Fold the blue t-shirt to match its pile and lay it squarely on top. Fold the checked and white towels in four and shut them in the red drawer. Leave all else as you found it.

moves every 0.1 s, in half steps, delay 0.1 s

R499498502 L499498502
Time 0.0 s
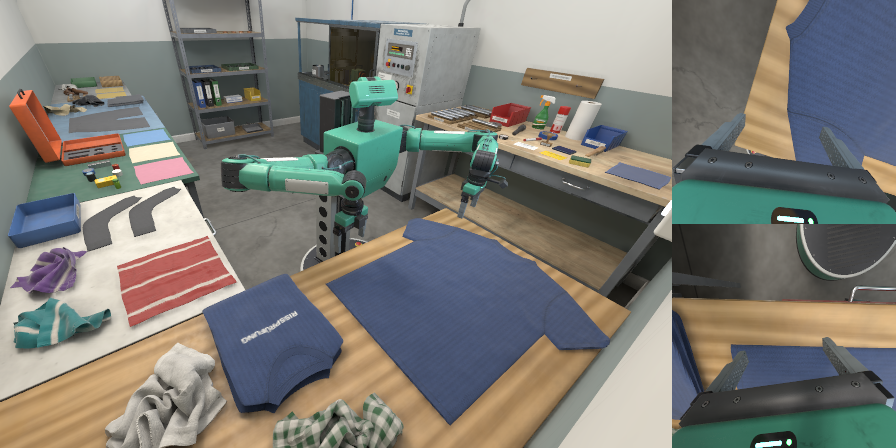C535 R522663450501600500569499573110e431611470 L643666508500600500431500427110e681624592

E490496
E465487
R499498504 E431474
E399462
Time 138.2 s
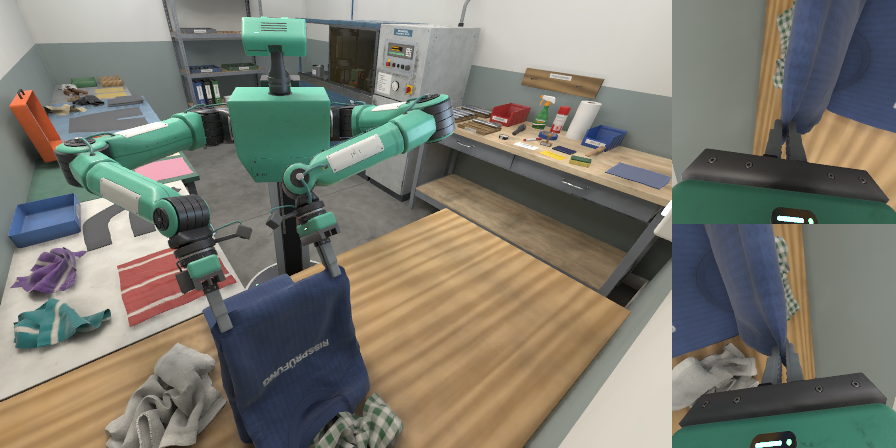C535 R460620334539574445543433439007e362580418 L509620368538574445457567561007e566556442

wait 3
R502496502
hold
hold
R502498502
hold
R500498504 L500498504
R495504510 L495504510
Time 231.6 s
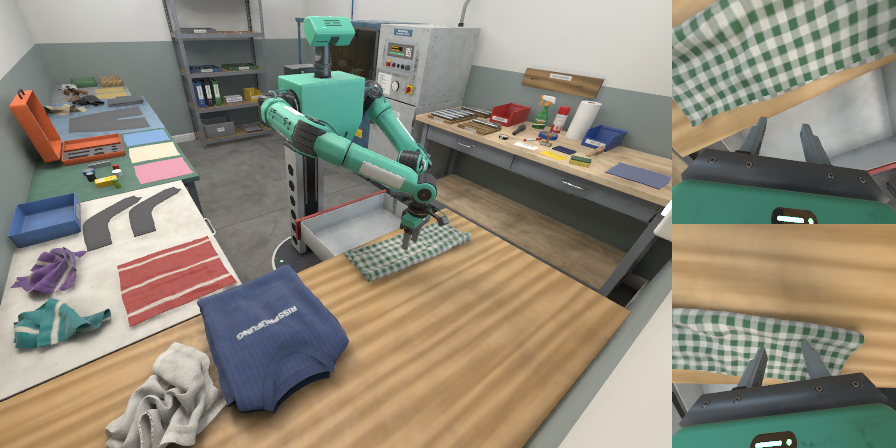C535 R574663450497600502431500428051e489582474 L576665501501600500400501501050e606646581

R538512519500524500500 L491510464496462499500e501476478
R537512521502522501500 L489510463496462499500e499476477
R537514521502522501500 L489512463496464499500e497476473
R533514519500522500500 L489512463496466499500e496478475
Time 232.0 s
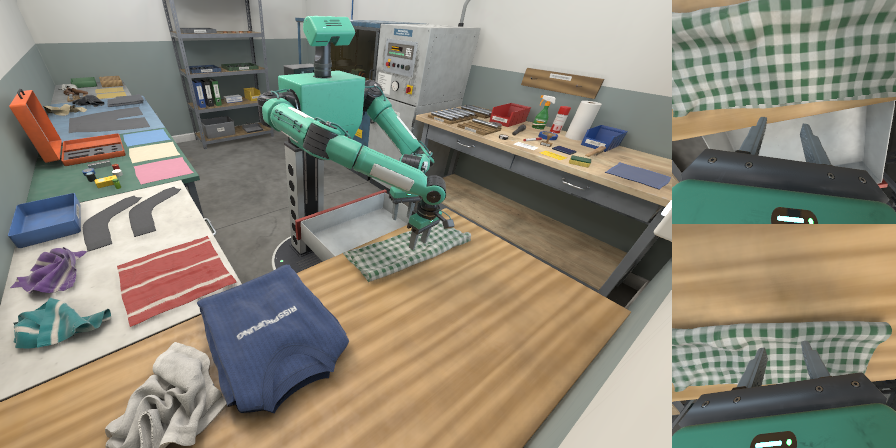C535 R582666454497600504420500440051e497585479 L575667494501600498404500474050e606641577

R528510515500520500500 L492508470497470498500e496480478
R519504511500514500500 L492504480497478498500e497484483
R509502509
R502498504 L498498499
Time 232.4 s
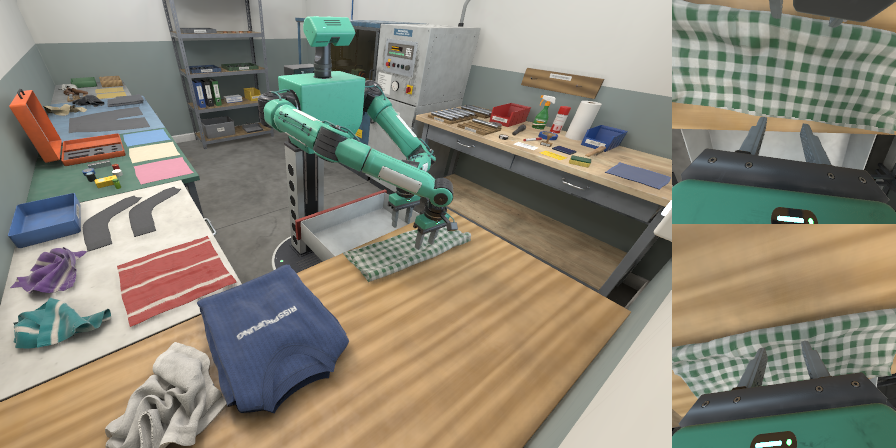C535 R588669457497600505412500452051e504589484 L573669487503600496411500454050e605637572

L499498502500500500500
hold
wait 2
R496496502 L497498500
hold
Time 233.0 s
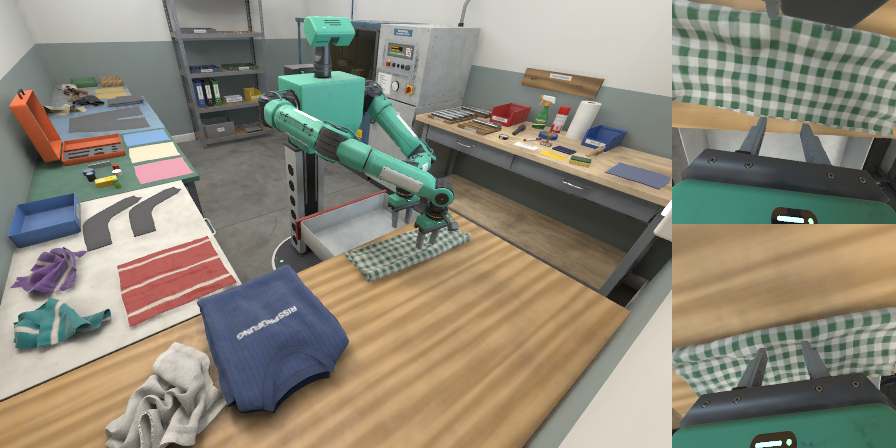C535 R589669457498600505412500452051e505589484 L573669487503600496412500453050e605637572

L497498500
R497498500
hold
hold
R499506504 L499508502
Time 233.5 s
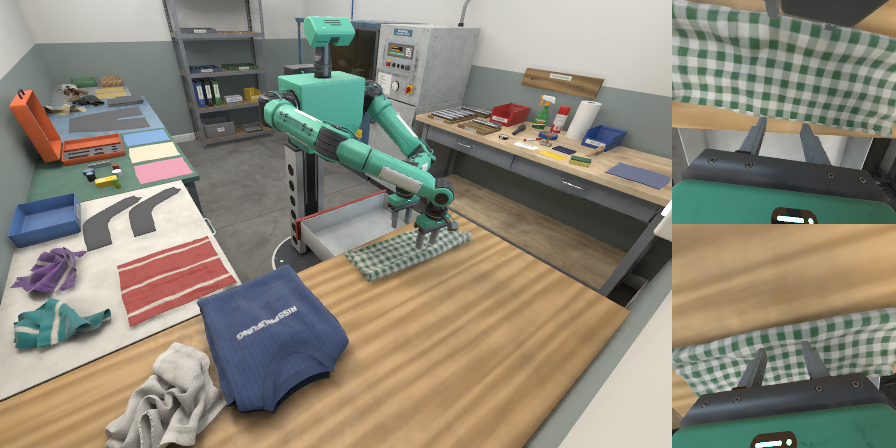C535 R589669457498600505412500452051e505589484 L573669486503600496412500453050e605637572

R501518506 L500518503500498500503
R503532507 L503532502
R503540507497498500503 L506540502502496501504
R503544507 L506544502
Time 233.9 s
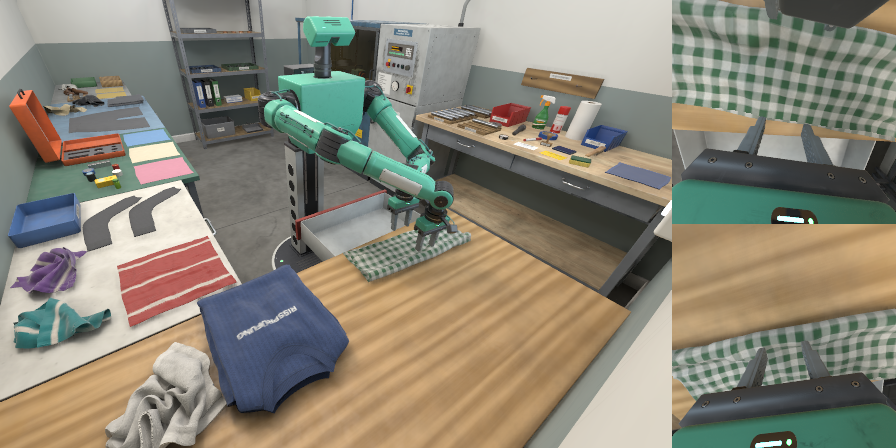C535 R589672457498600505412500452051e506592485 L573673486503600496412500452053e605638573

R505540506498498499504 L503544502
R503534507 L502536504499498502500
R501524506 L503524502
R498512503498500499500 L502510501500498500500
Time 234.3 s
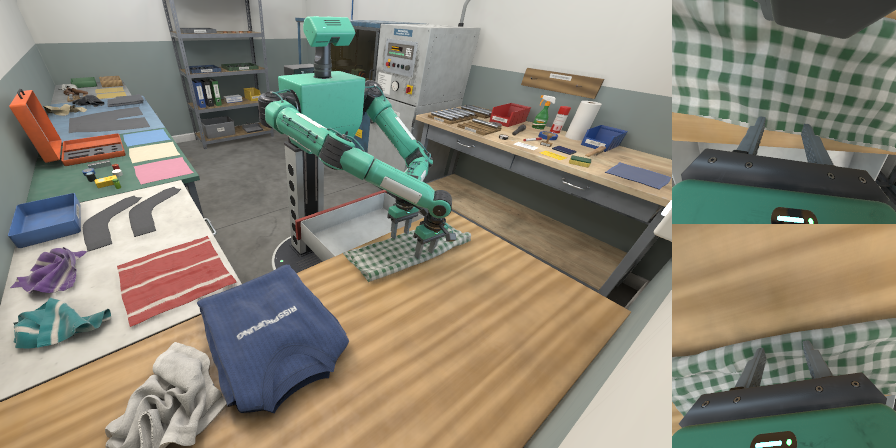C535 R591681458498600504413500451055e508598488 L574682487502600497413500451054e604642575

hold
L497498500
hold
hold
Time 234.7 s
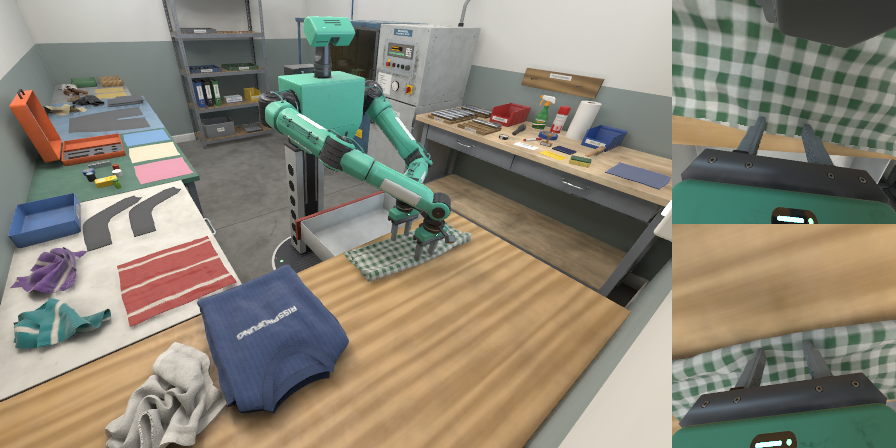C535 R591683459498600503413500451055e509599488 L575683486502600497413500450054e603642575

R499500502 L500502503
R499504502 L500504503500502500500
R498506503 L499506502
R496504502 L499504502
R496504502 L499504502
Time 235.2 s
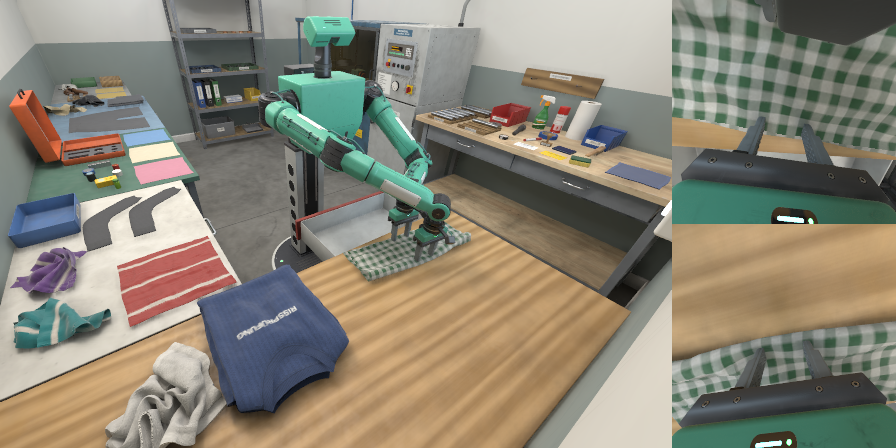C535 R591684459498600503413500451055e509599489 L575684487501600497413500451054e603643575

R496504502 L499504502
R498504503 L499506502
L499508502
R498506503
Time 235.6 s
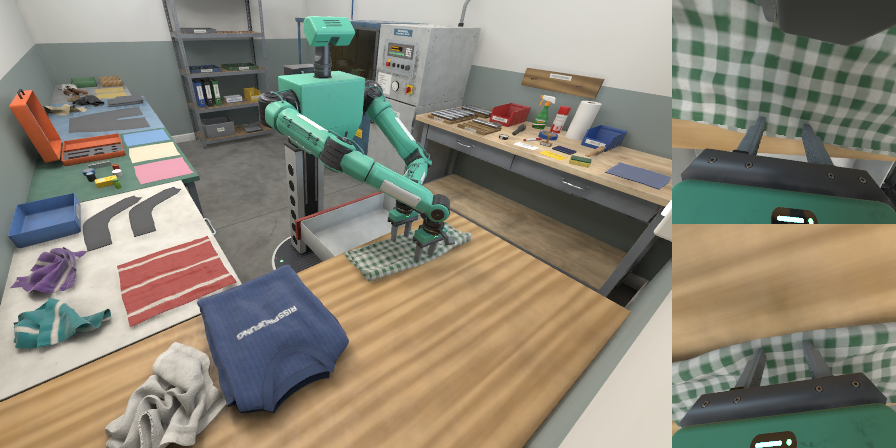C535 R591685459499600503413500451055e509600489 L575685487502600496413500451054e603643576

L499506502
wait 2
R496504502499498502493 L499506502500500500494
hold
L499504502
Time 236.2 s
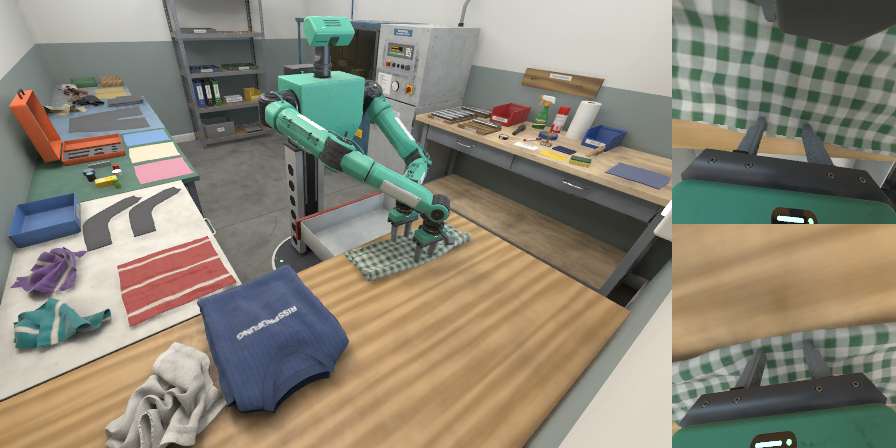C535 R591685458499600503413500450052e509600489 L575685487502600497413500451048e603643575

R496506502
R496504502502500501493 L499504502500500500492
hold
L499506502
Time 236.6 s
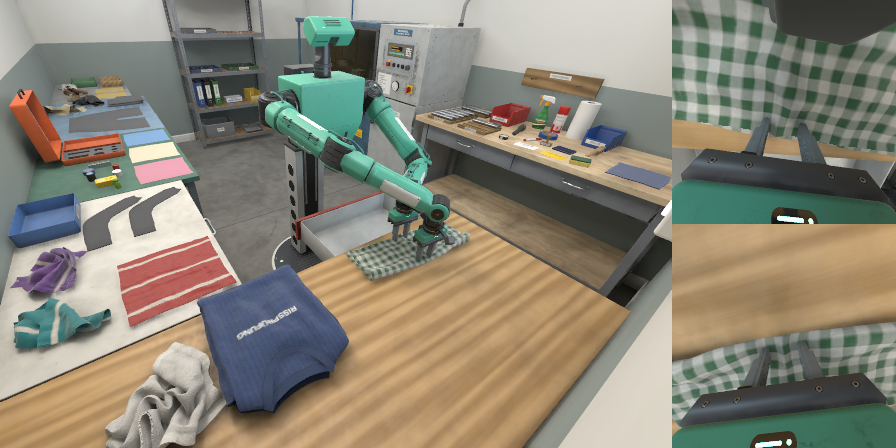C535 R591685458499600503413500450042e509600489 L575685487502600497413500451041e603643575

R496506502499500502500
R496506502499500502493 L499504502500500500493
R496504502
hold
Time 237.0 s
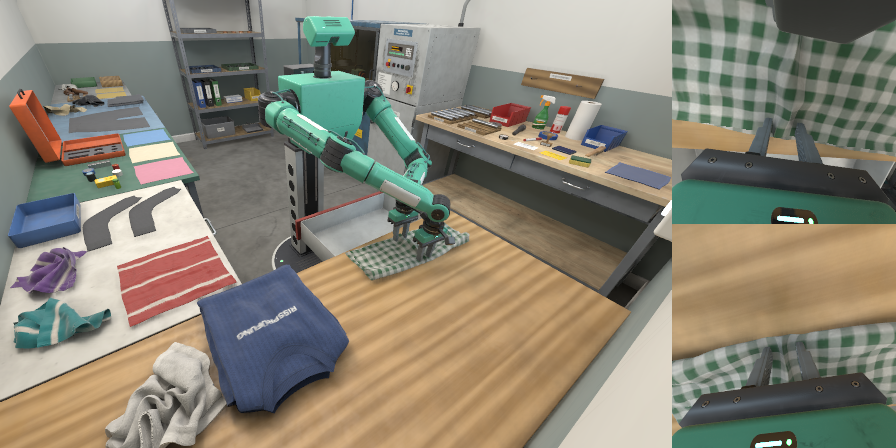C535 R591685459499600503413500450035e509600489 L575685487502600496413500451034e603643575

L499506502
R496506502500500500492 L499506502502500501493
hold
L499504502
R496504502
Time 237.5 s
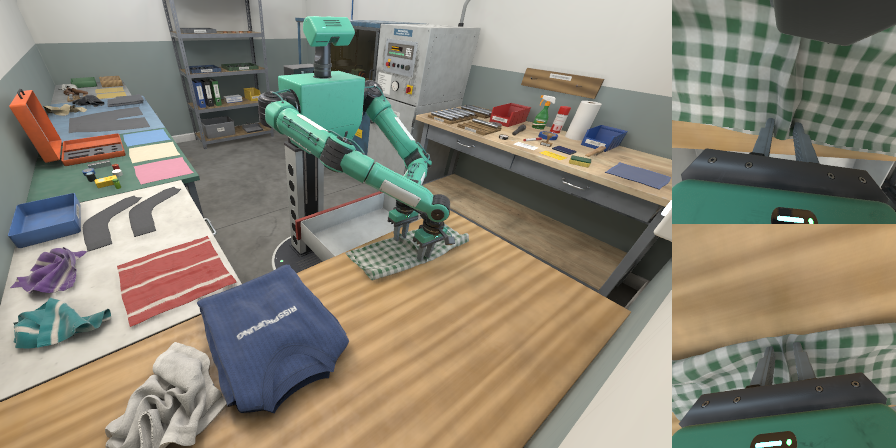C535 R591685458499600503413500450028e509600489 L575685487501600497413500451028e603643575

R496504502499500502493 L499506502500498500492
hold
R495506504
L499504502
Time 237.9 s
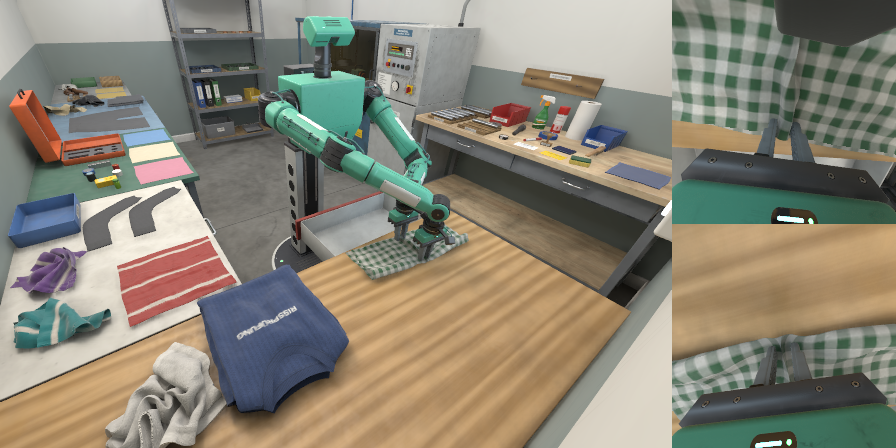C535 R591685458499600502413500450021e509600489 L575685487501600497413500450020e603643575

R496504502502500501492 L499504502500500500493
hold
R496506502 L499506502
hold
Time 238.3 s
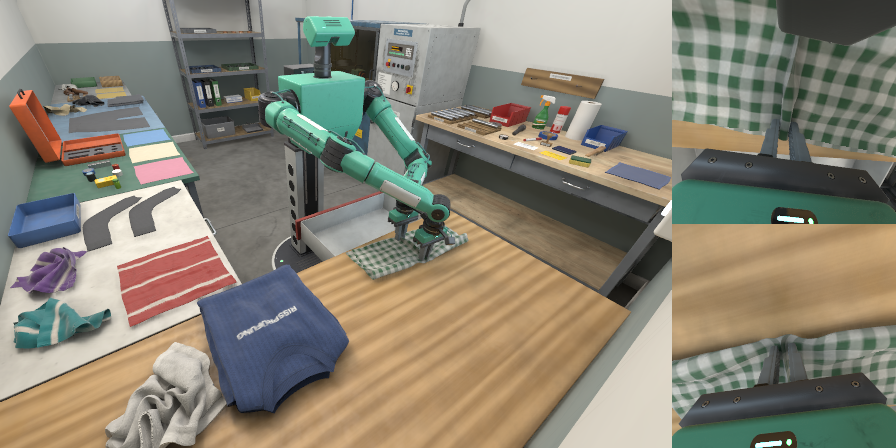C535 R591685458498600503413500450014e509600489 L575685487501600497413500450015e603643575

R495504504500500500494 L499506502500500500493
hold
R496506502 L499504502
hold
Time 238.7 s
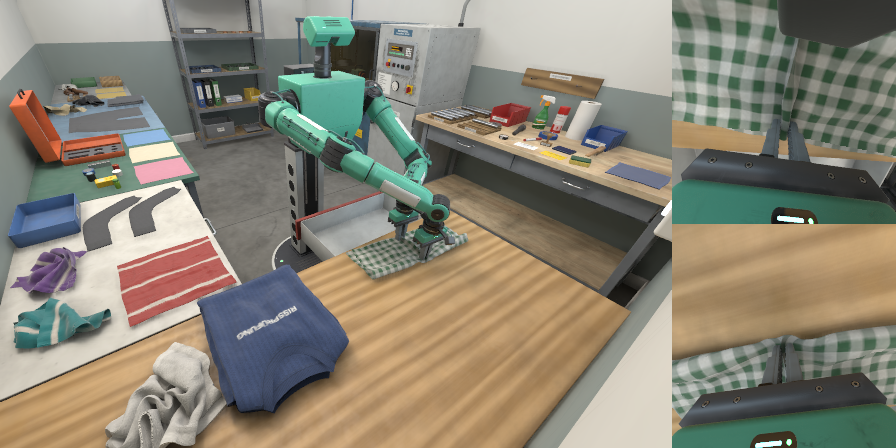C535 R591685458499600503413500450007e509600489 L575685487501600497413500450012e603643575

R496506502500500503495 L499506502500500500494
R496504502
R495504504500500500500
R496506502
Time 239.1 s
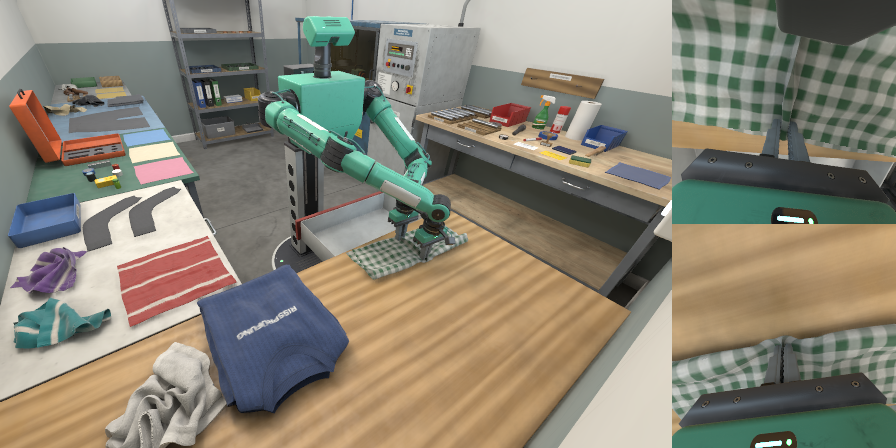C535 R591685458498600503413499450002e510600490 L575685487502600497413500450012e603643575

L499504502
hold
hold
L499506502
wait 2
R496496502 L499498502
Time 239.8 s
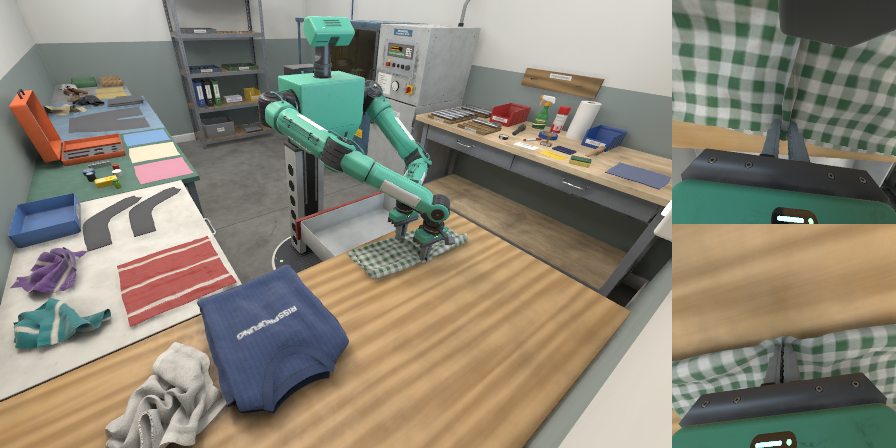C535 R591685458499600503413500450002e509600489 L575685487501600497413500450012e603643575

R495486504 L499488502
R496472502 L499472502
R498460503 L496458502
R498454503 L496454502
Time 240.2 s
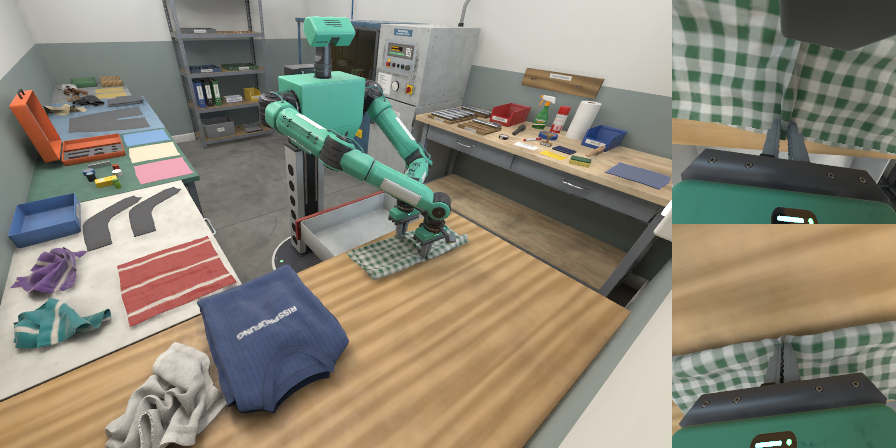C535 R591682458498600503413500450002e508598488 L575682486501600497413500450012e603642575

R498456503502500501500 L499456502
R499456502 L500456500
R498456503 L499456502
R498456503 L498456503
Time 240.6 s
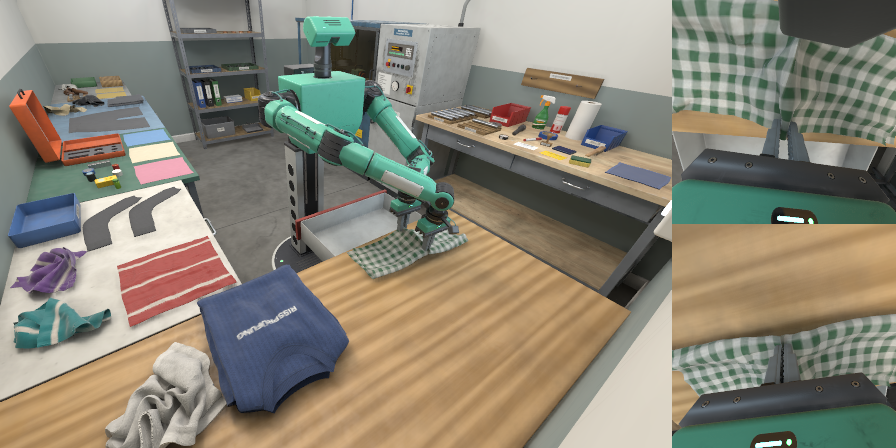C535 R591673459498600504413500450002e507593486 L575673486501600497413500450012e604639573

R497456500 L499456502e514466488
R497458500 L499456502e522454486
R497458500 L499458502e524450487
R498466503 L499466502e520460489
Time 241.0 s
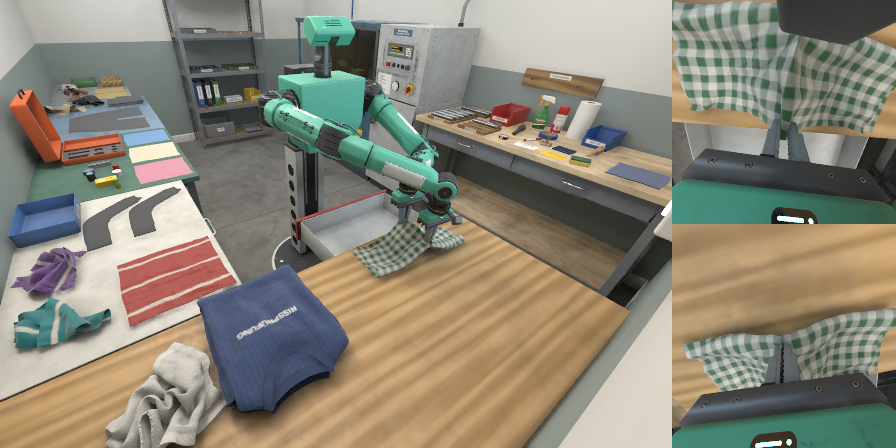C535 R591664458498600503413500450002e506587485 L575664487502600497413500450012e607633571

R498472503 L500474500e513470492
R498486503 L499486502
hold
hold
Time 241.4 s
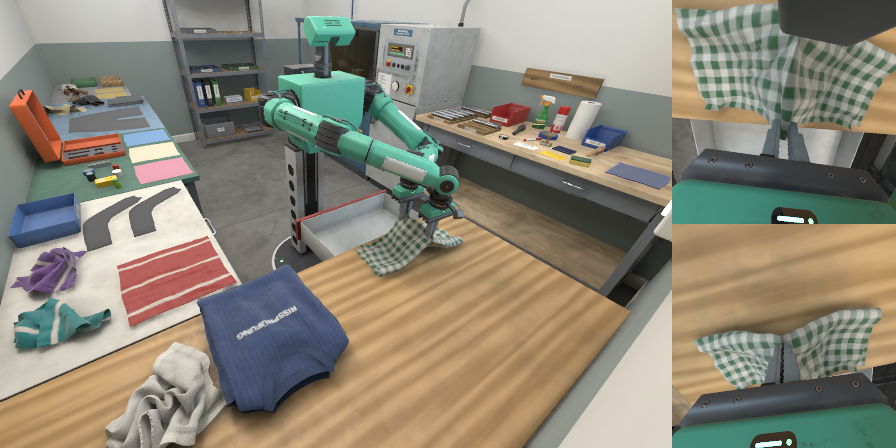C535 R591660458498600503413500450002e505584484 L575660487501600497413500450012e610627570

hold
R498504503 L499506502
R498514503 L499516502
R499524502 L499526502
R499532502498500499500 L499532502
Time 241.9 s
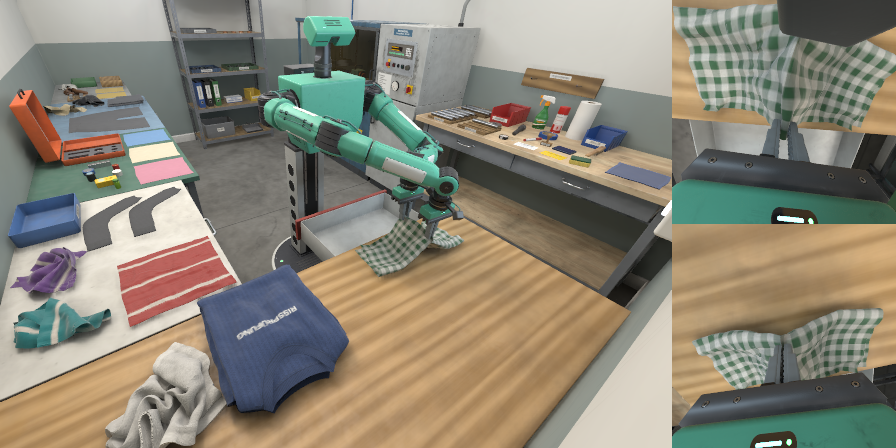C535 R591661459498600504413500450002e505585484 L575661487501600497413500450012e610628571

R499534502 L499536502
R496536502 L499536502500500497500
R497536500 L499534502
R497534500498498499500 L499534502
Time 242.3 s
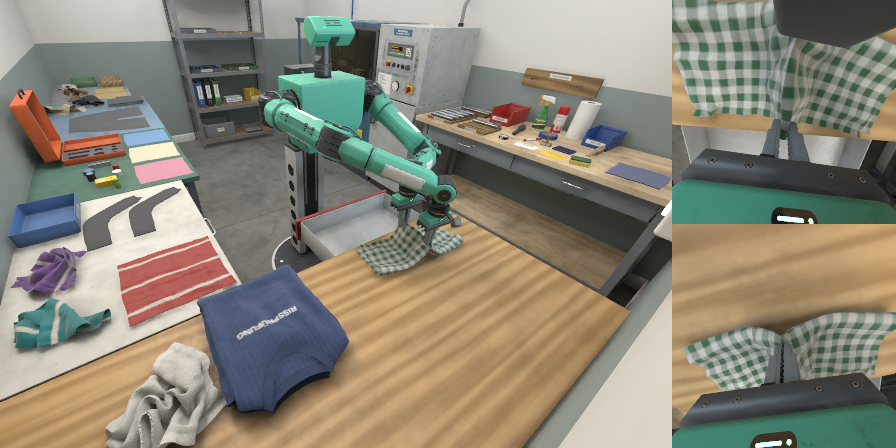C535 R591669459498600503413500450002e506589485 L575669486502600497413500450012e609631572

R496526502 L499528502
R498518503500500500518 L499520502500500500513
R499508502 L499508502
hold
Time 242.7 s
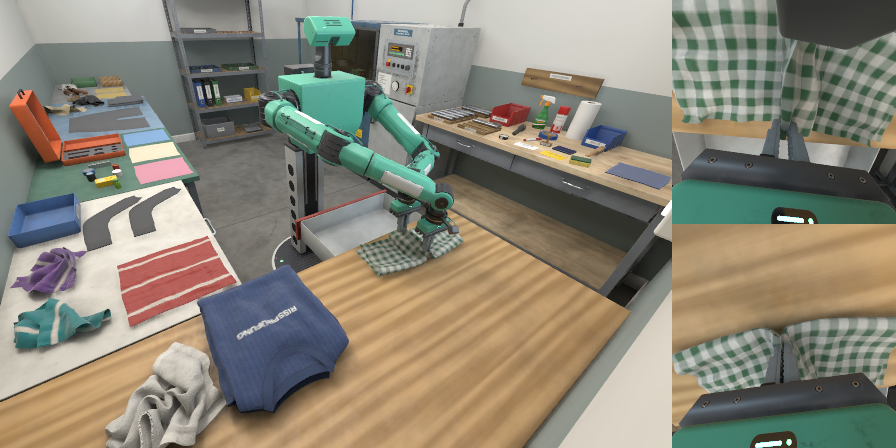C535 R591675458498600503414500450002e507593486 L575675486502600497413501450016e608633573

hold
hold
hold
hold
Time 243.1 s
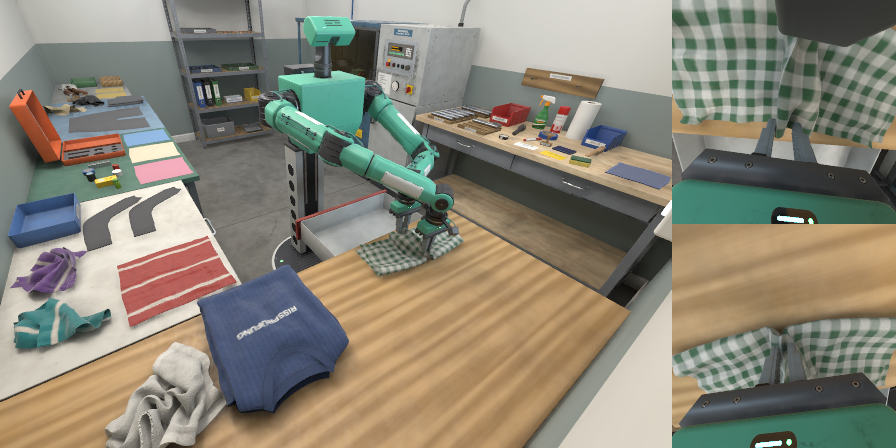C535 R591675458498600503413500450021e507594487 L575675486502600497413501450025e608633573

hold
R496496502500500500520 L499498502500500500515
R496492502 L499494502
R498486503 L499488502
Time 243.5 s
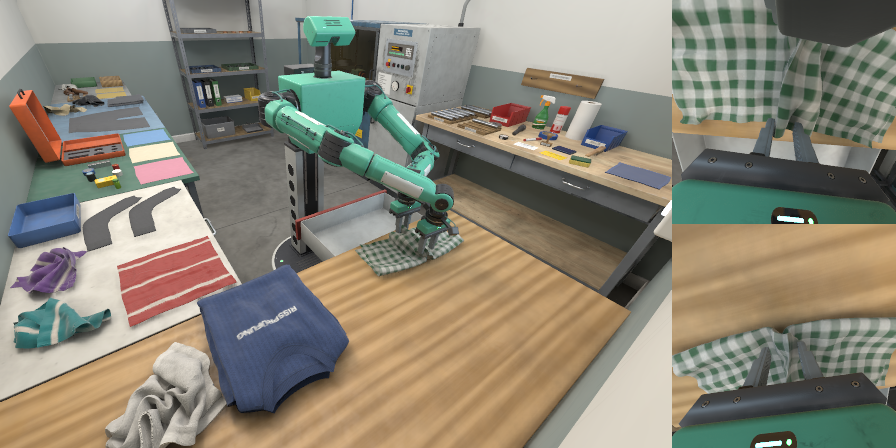C535 R591675458498600503413500450040e507594487 L575675486502600497413501450038e608633573

R499476504 L500476503
R501466506 L502464504
R504448508 L506448509
R507438515 L510440517e520472502
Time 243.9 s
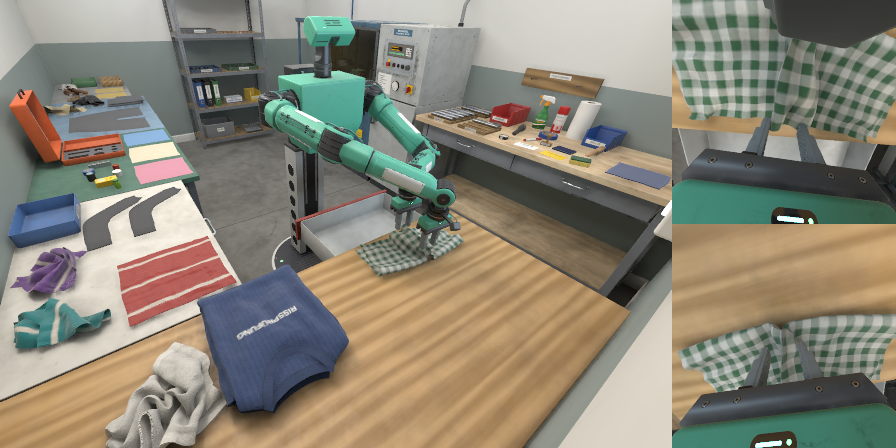C535 R592670459498600503413500450040e507591486 L576670487502600497413501450040e609632573

R510444534 L515446535e535472517
R516460553 L518460551e549466532
R517474566 L520476565e559458544
R519482570 L519482570e556464549
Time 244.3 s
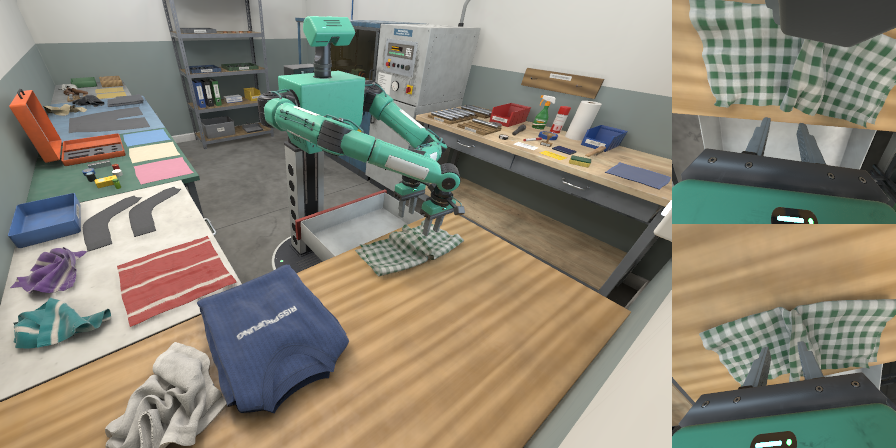C535 R595660467498600503413500450040e507584486 L579660495503600497413501450040e616626576

R519484570 L519486570e545484551
R519484567 L517484566e536494550
R512486555 L515486555e532486542
R507490539 L510490541e526474528
